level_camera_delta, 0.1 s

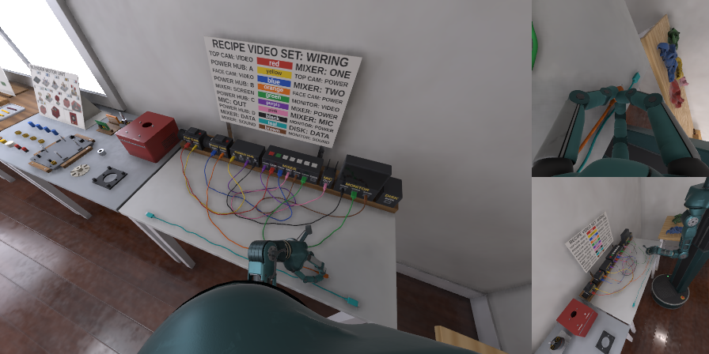R 181 693 179, 79 52 -32, -8 -43 -90, 1, tips 0 -13 152, 0 0 146, -11 7 152. Base. Head -18 50. Camera 734, 0 76 65, 100 0 0

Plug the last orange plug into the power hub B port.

R498497503500498499515t500522486i484491486m528483478 B500500500
